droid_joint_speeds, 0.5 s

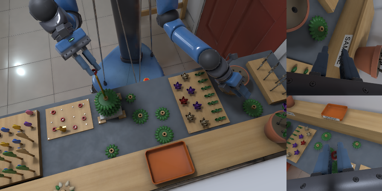R joints -17 18 128 28 -98 161, 527 29 326, 49 64 -60, 79 -61 0, 17. L joints 32 4 105 -34 -69 -70, 453 582 128, 24 76 -60, 51 43 74, 28. Torso joints 641. Base. Camera 867 241 883, -43 -7 -90, -12 99 -2

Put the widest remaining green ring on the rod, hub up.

[0.00, 0.00, 0.00, 0.00, 0.00, 0.00, 1.00, 0.13, 0.47, -0.86, -0.39, -0.09, -1.01, 0.71, 0.000, 0.000, 0.000, 0.000]
